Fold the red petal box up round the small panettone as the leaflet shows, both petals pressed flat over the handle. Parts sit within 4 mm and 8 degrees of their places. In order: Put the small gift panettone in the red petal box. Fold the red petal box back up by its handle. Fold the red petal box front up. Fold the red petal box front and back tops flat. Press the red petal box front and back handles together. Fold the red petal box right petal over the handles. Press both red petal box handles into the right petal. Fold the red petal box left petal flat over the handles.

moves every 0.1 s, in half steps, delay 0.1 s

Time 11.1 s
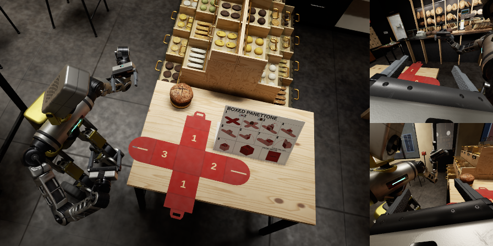C562 R438810372497508600599486504110e392859312 L451806454513507401408538491110e436874509

hold
R500494500 L500494500
R500480500e500480500 L500480500e502480502
R500464500e500464500 L500464500e500466500
R500458500e500458500 L498458500e500458498
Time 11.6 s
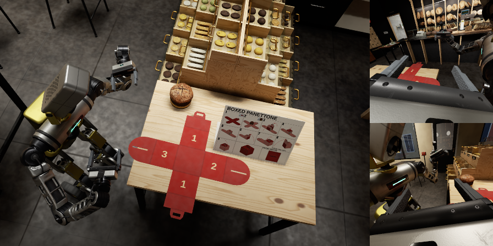C562 R438807372497508600599486504110e392858312 L451803454513507401408538491110e437872510

R500462500e498460500 L500462500e498462498
R500472500e496470502 L500472500e496472496
hold
hold
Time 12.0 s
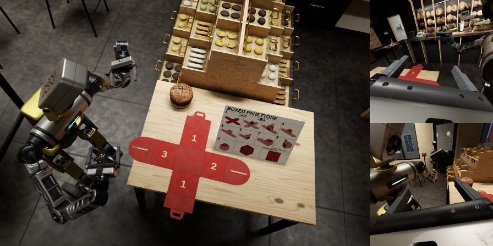C562 R438800372497508600599486504110e392849312 L451796454513507401408538491110e436864509

hold
hold
hold
hold
B500500504
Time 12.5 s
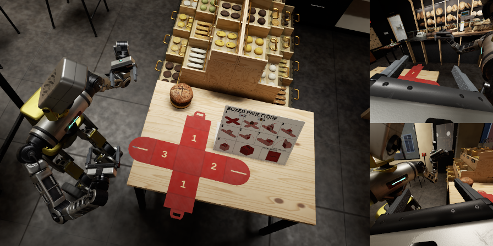C562 R438800372497508600599486504110e392849312 L451796454513507401408538491110e436864509

B500500512
B500500520
B500500527
B500500533
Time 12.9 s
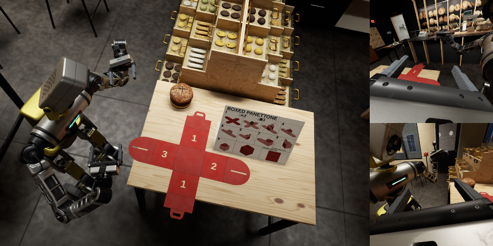C562 R440800375493508599599486508110e395849313 L449796457517507402408538487110e433864511

B499500540
L500500502 B499500547
B499500554
R501500502 B500500559
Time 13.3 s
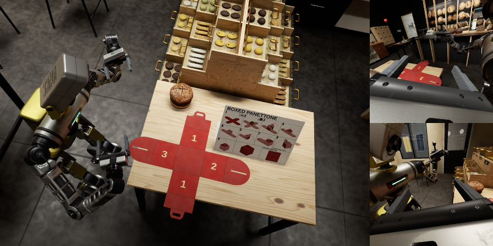C562 R445800385480508598597486521110e408849317 L443796468530507405411538475110e422864518

B500500564
B500500568
B499500572
B499500576
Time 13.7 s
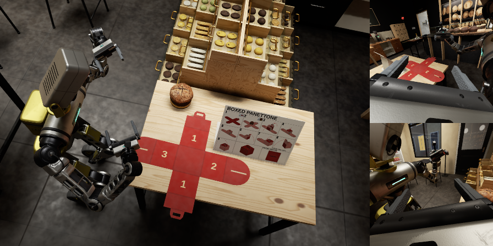C562 R451800401461508592590486540110e428849326 L433796482548507413418538458110e402864526

B499500579
B499500580
B499500581
B499500582
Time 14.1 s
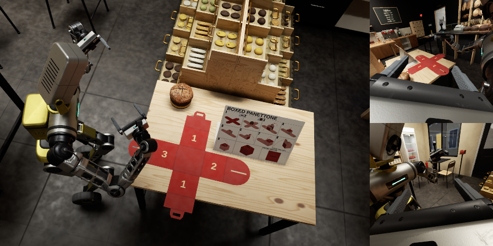C562 R453800421440508579578486561110e448849343 L416796495568507427430538439110e375864531

B500500582
B500500581
L500500500 B499500579
B499500577
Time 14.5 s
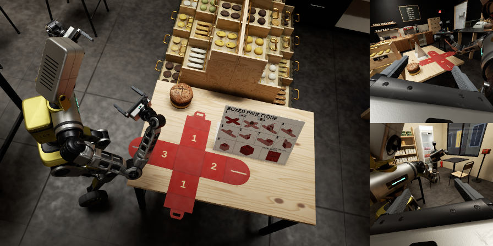C562 R451800442422508562560486578110e465849365 L396796504584507446448538423110e347864529

B499500574
B499500570
B499500566
B500500561
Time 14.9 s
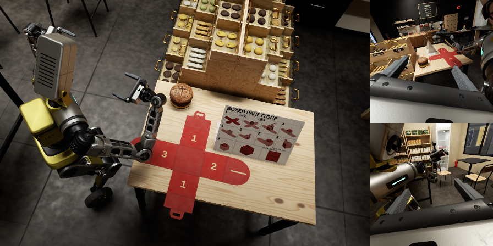C562 R443800459410508543541486590110e475849388 L376796507594507466466538414110e323864521

B500500556
R502500499 B500500550
B499500544
L502500500 B499500537
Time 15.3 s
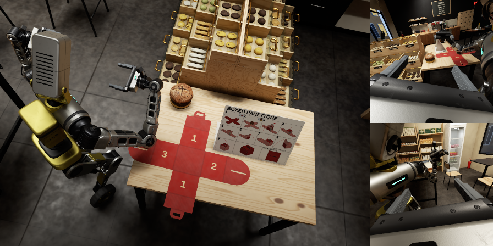C562 R436800471404508527526486596110e479849407 L362796507598507482481538409110e306864511

B500500530
B500500522
B500500515
R502500498 B500500508
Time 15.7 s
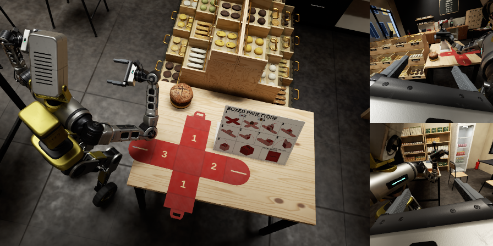C562 R432800476402508519518486597110e480849417 L354796506599507491489538408110e298864504

B504500502
B515500500
L502500502 B531500500
B544500500
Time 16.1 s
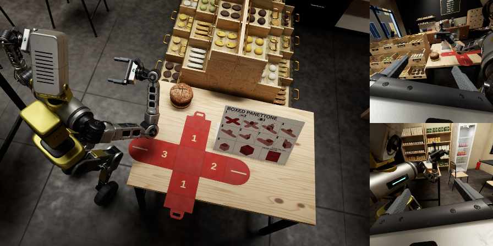C562 R434799479402508518517485597110e482849420 L356796509599507492490538408110e298864505

B553500500
B557500501
B556500501
B550500501
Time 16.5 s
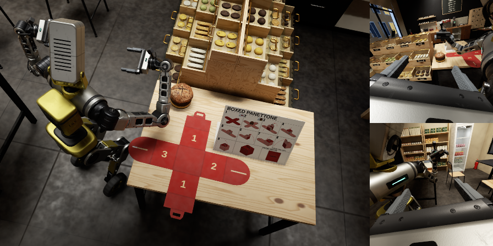C562 R449800498402508518517486598110e496849437 L371796527599507492490538408110e312864522

B540500500
B527500500
B512500500
hold
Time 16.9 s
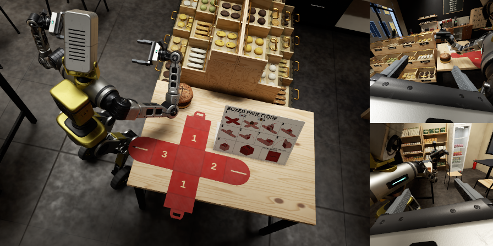C562 R460800510402508518517486598110e507849452 L382796540599507492490537408110e324864536

hold
L500500500
hold
hold
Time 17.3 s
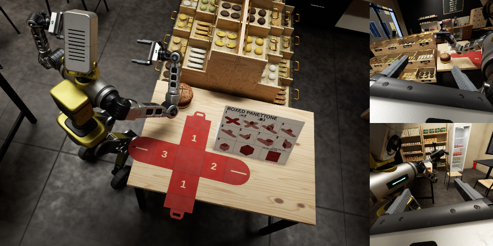C562 R459800510402508518517486598110e508849452 L381796539599507492490538408110e324864536

hold
E488501
E462504
E429507
E398511
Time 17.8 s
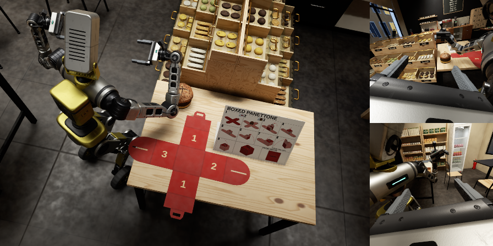C562 R459800510402508518517486598110e508849452 L381796539599507492490538408110e324864536

E374513
E363514
E365514
E381513
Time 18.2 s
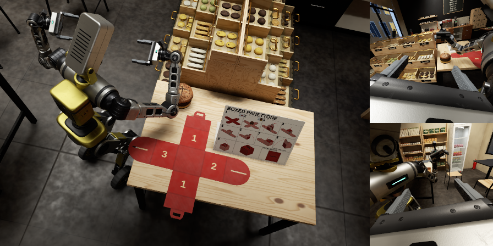C562 R459800510402508518517486598110e508849452 L381796539599507492490538408110e324864536

E408510
E443506
hold
hold
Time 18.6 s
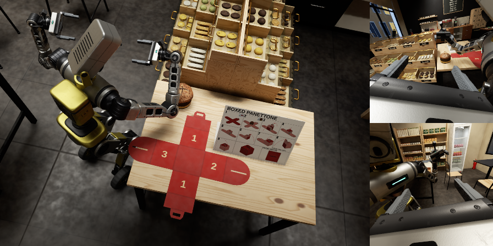C562 R459800510402508518517486598110e508849452 L381796539599507492490538408110e324864536

hold
hold
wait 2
R518506494498498495500 L517514501497510503500
R540514489496498489500 L535530500494520508500
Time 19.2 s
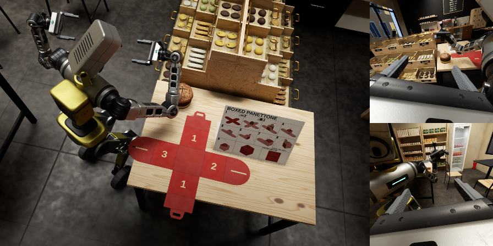C562 R459800510402508518517486598110e508849452 L381796539599507492490538408110e324864536

R564524484493498486500 L553542499493526512500
R581532478493498482500 L565548495492530514500
R589538475492498477500e528464464 L577554494491530516500
R589542475491500476500e537448450 L583556490490528518500
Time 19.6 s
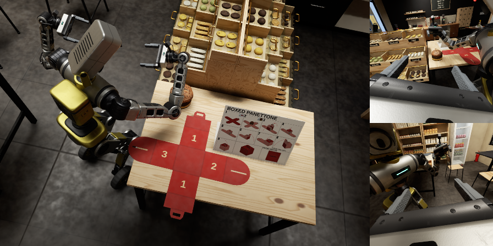C562 R472805506403519516514489598110e511845448 L392804539595514472469531410110e326865536

R587544474489502476500e536440441 L586554487491526520500
R587546474489502476500e530438445 L587554485493522521500
R589550475490504474500e522440453 L590552482496518520500
R587552474491506475500e516446457 L592548479498514521500
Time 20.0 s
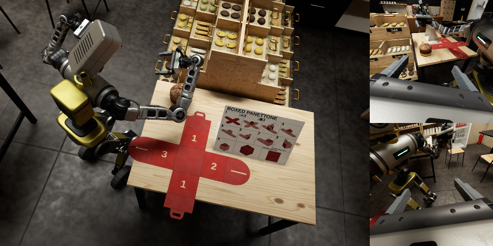C562 R492814500408538514513494599110e519832436 L411816536584524452448519417110e326861542

R585554475491506475500e511450464 L593546477499510522500
R585556475490508472500e508456471 L593544477499506522500
R584558477490510472500e505466478 L592540474500502520500
R584560477490512472500e503470482 L593538470502500520500
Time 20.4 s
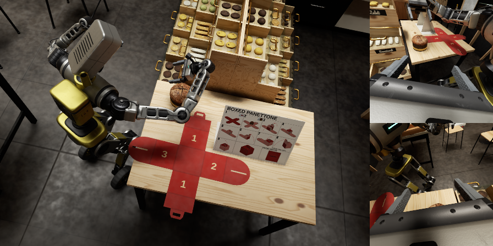C562 R511826495418556515517498599110e522821428 L431827531575536444438508422110e337855554

R582562476490512472500e503472484 L594536469504498521500
R582564476491512470500e501484487 L595534467505496519500
R579564477491514470500e498498488 L596532465507492520500
R572560479492514473500e498500488 L596532465508490521500
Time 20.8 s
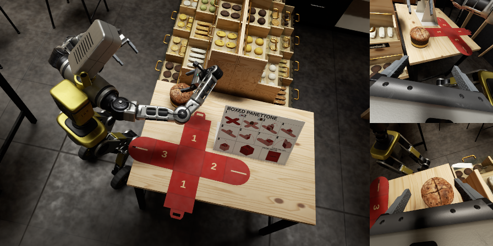C562 R529840489433573517526501597110e522816425 L452835523568549445437500422110e359854560

R555550482494512478500 L594530464509488519500
R540534489496508485500 L595528462509488519500
R519516495497504492500 L593524461511486520500
R504504500 L594524460511484520500
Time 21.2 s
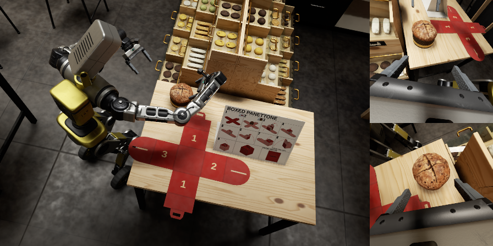C562 R542851486448583519534500594110e522817423 L472842515563562453443496418110e382850560

R500500500 L594522460512482518500
R500500500 L594520460514482519500
L592520457515482520500e600458440
L585518458514480517500
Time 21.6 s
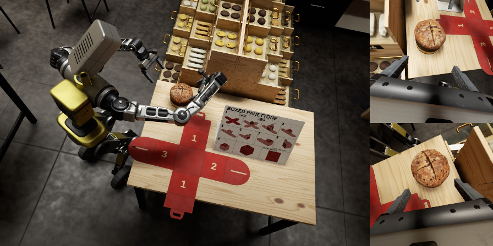C562 R543851485449584518534500594110e522817423 L493848506557575467454496411110e405842552

L569512466512484514500
L549508477509488508500
L524502489505492504500
L508498497
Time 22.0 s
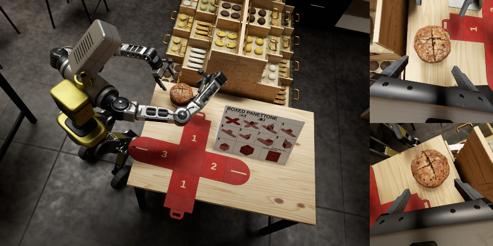C562 R543851485449584518534500594110e522816423 L508852499551584480464500407110e421834540

hold
hold
R499518502 L503518499
R497538501 L503540499
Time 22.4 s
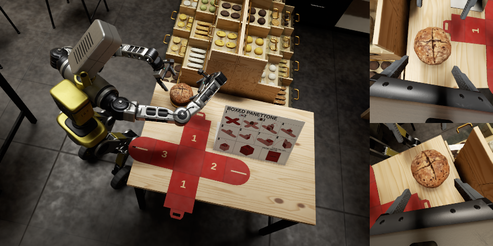C562 R543851485449584518534500594110e522816423 L509851498551584481465500406110e421833539

R497558501 L504558500
R497570501 L507568499
R492572503 L510570498
R489566504 L511566496
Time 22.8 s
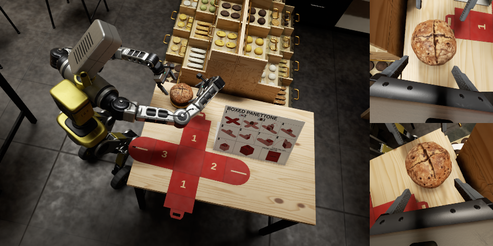C562 R542865486449584518534500594110e521822422 L510865498551584481465500406110e419840537

R482546506 L517546492
R475526509 L525524491
R477510508 L524510491
R484502506 L516502494
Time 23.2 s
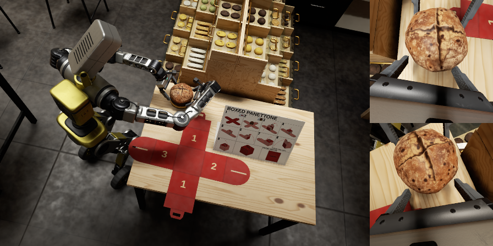C562 R538874487449584518534500594110e521825421 L514873496551584481465500406110e421842534

R492498503 L508500497
R494498504502500501500
R494500504502500501496 L505500498499500497496
hold
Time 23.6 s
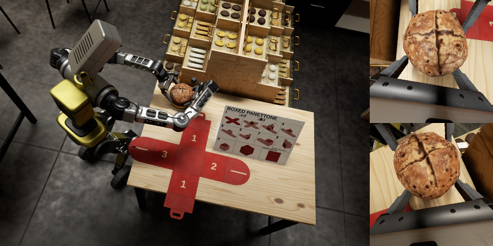C562 R536874488450584518535500594110e521825420 L515874496550584481465500406110e422841533

hold
hold
hold
L503500499500500500500
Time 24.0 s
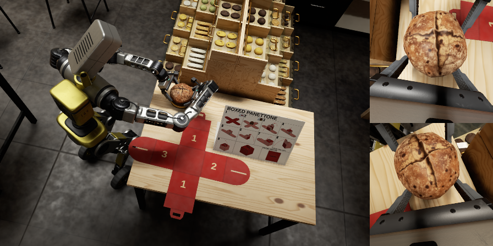C562 R536874488450584519535500594108e521825420 L515874496551584481465500406110e422841533

hold
hold
R497480503 L503480499
R495460502 L503460499
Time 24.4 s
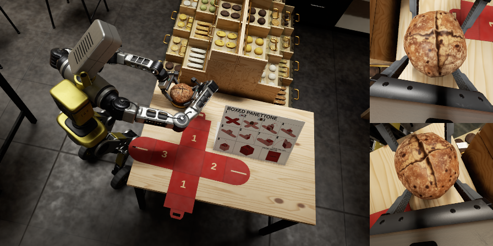C562 R536874488450584519535500594107e521825420 L515874496550584481465500406109e422841533

R492446503502502501500 L500442500499502497500
R484442506501504503500 L491440505499504497500e502484512
R468450514501508503500 L478448517499508497500
R450464520502512501500 L461464525499514497500
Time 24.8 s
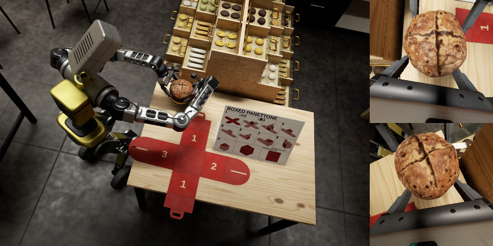C562 R534863489450584520537500593107e521822419 L514863497550584480463500407108e423837534

R443478521502514501500 L455476529499516497500
R443488521501514503500 L455486529498516499500
R443492521503514503500 L457492529498516499500
R442492523503514503500 L457492529499516497500
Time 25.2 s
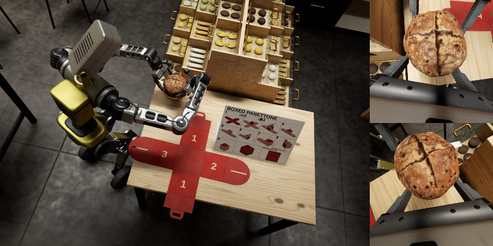C562 R523860493453585525548500588107e520821414 L504860504547584475452500412108e417838543

R442490523501514503500 L457492529499516497500
R442492523501514503500e498490488 L458492528498516499500
R443494521501514503500e499494493 L458492528498516499500
R442492523502514501500e499498493 L458490528499516497500
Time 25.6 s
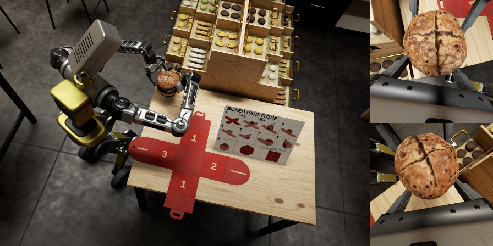C562 R512859497456584531559500581107e520820411 L494859510544584469442500419108e409840550

R442492523502514501500 L458492528499516497500
R442492523503514503500 L456492527498514499500
R442492523503514503500 L458492526498514499500
R442492523502514501500 L458492526498516499500e467508516
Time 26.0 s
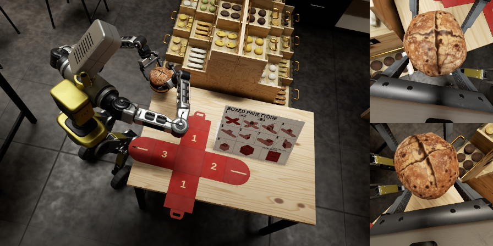C562 R499858502461584537569500572107e520820410 L483858518539584463431500427108e398841557

R441492525502514501500 L458492528498516499500
R441492525502512501500 L458492526498516499500
R447492521502512501500 L462492523499514497500
R455494518504510502500 L469494517499512497500
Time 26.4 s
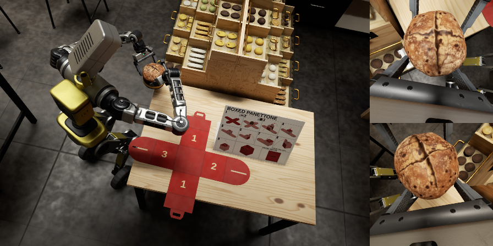C562 R490857506466585541576500565107e520820413 L475857523535584459424500435108e393841560

R473496512 L483494508
R489496506 L496494500
hold
hold
B497500503
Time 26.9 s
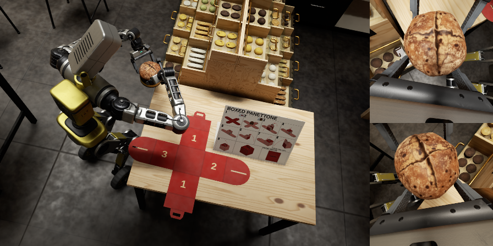C562 R485857508467584543579500561107e520821415 L471857526534584458422500438107e389842562

B489500512
B477500526
R492494503 L498494495 B465499539
B455498550
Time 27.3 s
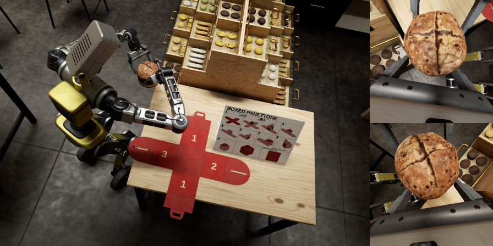C562 R480857508465584541576500565107e519821416 L466857525535584459424500435108e382842558

L500496496 B448497559
B442496566
R495496504 B437496571
B435496573
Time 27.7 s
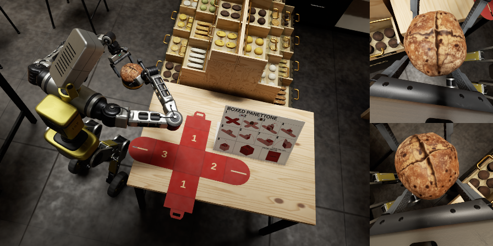C562 R457857503458584534564500577107e511821420 L439857518542584466437500423107e351842535

B436496573
B440496570
L504496496 B445496564
B451497556
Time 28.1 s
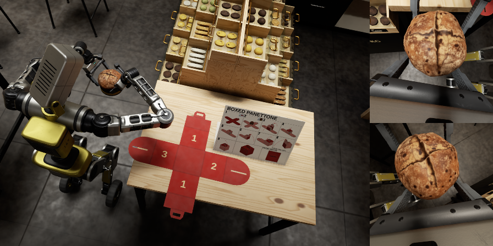C562 R428857492452584524545500589107e500821423 L408857502548584476456500410107e318842500

B459498546
R497496502 L506496498 B470499534
B482499521
B492500510
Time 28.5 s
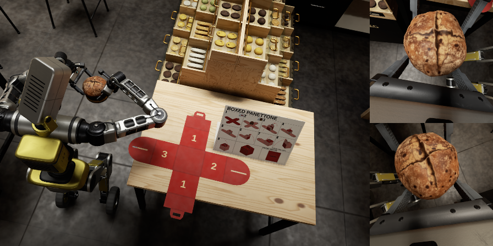C562 R412857480449584517532500595107e493821423 L391857488551584484469500405107e302842473

R498496501 L508498497 B493500509
B485500519
R494496499 L504494495 B472499534
B460499547
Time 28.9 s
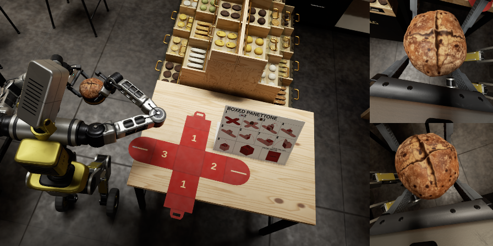C562 R408857478448584515528500596107e491821423 L387857484552584485473500404107e298842465

R493494499 L503494496 B450498557
R493494499 L503494496 B444497565
L503494497 B440496570
B439496572
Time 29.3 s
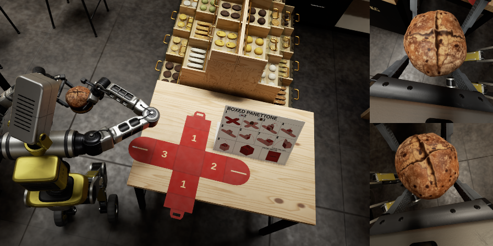C562 R391857462446584506511500599107e482821423 L369857465554584494490500401107e286842432

B440496571
B444496567
B450497560
R496498501 B458498551
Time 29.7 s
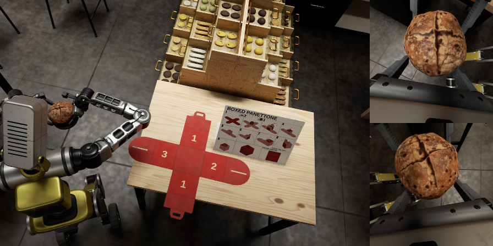C562 R375857439446584494489500599107e472821420 L352857437554584506511500401107e278842386

B468498539
L506498502 B479499526
R498498502 B490500512
L506498502 B496500506
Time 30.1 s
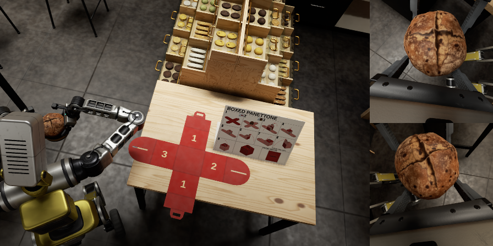C562 R367857424448584488477500597107e466821418 L346857419552584513524500403107e278842360

L506496502 B494500511
B487500522
B480500533
B474499543
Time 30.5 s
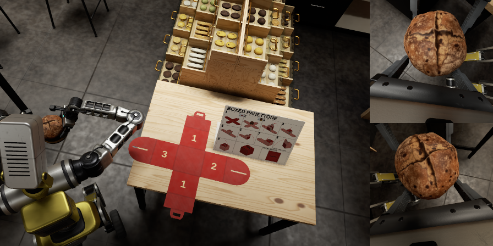C562 R365857421448584485473500596107e464821418 L343857415552584515528500404107e278841353

R494496496 L504496498 B469499551
B465498558
B461498565
B458497571
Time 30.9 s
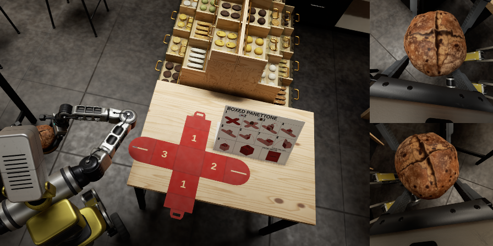C562 R356857406451584478459500591107e455821419 L336857397549584522542500409107e281842326

B455497575
L504496501 B454497577
B454497578
R495496496 L504496502 B454496578
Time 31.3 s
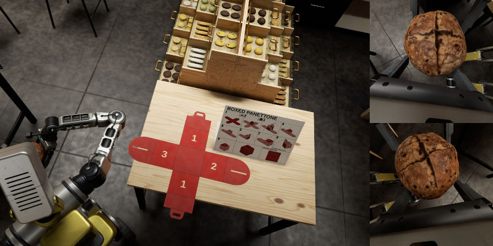C562 R348857382457584467439500580107e441821417 L330857369543584533561500421107e293842287

B454496577
B456497574
B459497570
R497496498 B462498565
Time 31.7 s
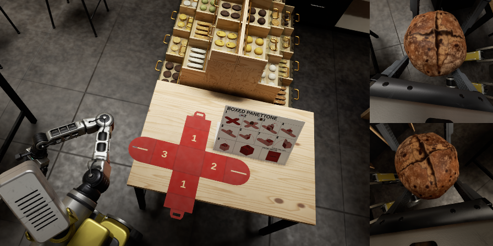C562 R346857356466584458422500563107e428821411 L331857339534584542578500438107e314842250

B465498558
L504496504 B470499550
B475499542
B481499533
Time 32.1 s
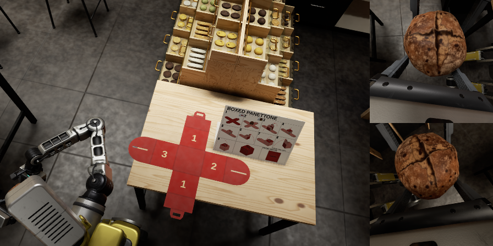C562 R348857336474584453412500548107e419821405 L337857316525584548588500453107e337842226

R499496499 L503496506 B487499523
L504496507 B493500512
B495500501
B489501489
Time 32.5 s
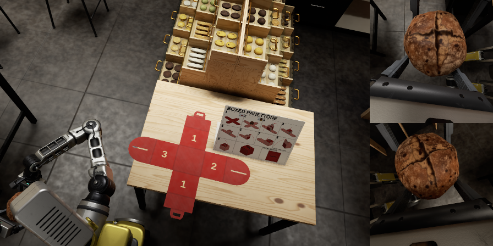C562 R350857328478584451409500541107e416821403 L341857308522584549591500460107e347842218

B477501477
R503494497498500501500 B464501466
L508494506 B453501456
B445502449
